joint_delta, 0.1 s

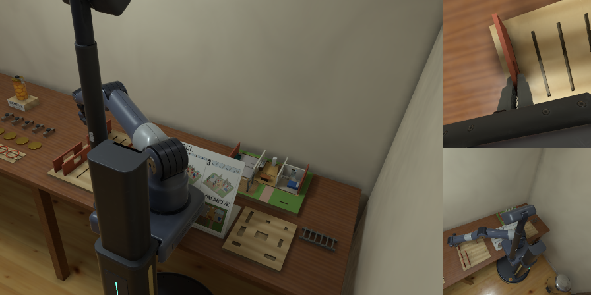R joints -65 85 23 -16 65 70, 406 607 59, 27 0 -96, 1 -100 0, 5. Torso joints 591. Base. Camera -732 -497 1062, 76 30 -57, 42 -90 8

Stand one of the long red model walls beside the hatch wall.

R500456523503521494495 B500500500
